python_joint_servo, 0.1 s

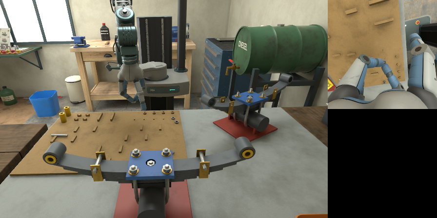R joints 58 -69 -4 131 0 52 -111, 413 -90 119, 0 0 -100, -53 85 0, 0, tips 0 -8 153, 97 0 155, 0 10 154, -98 0 156. Torso joints 591. Base. Camera 1216 36 487, -89 1 -46, 2 100 -2
arm.servo_j([1.004, -1.196, -0.063, 2.289, 0.006, 0.914, -1.940])
arm.gripper.move(0.000)
arm.move_thumb(0.000, -0.008, 0.153)
arm.move_index(0.097, 0.000, 0.155)
arm.move_middle(0.000, 0.010, 0.154)
arm.move_ring(-0.098, 0.000, 0.156)
torso.move(0.591)
base.move(0.000, 0.000, 0.000)

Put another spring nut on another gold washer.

arm.servo_j([0.905, -1.264, -0.113, 2.290, -0.006, 0.968, -1.842])
arm.move_thumb(0.000, 0.015, 0.135)
arm.move_index(0.098, 0.000, 0.156)
arm.move_middle(0.000, -0.027, 0.121)
arm.move_ring(-0.097, 0.000, 0.156)
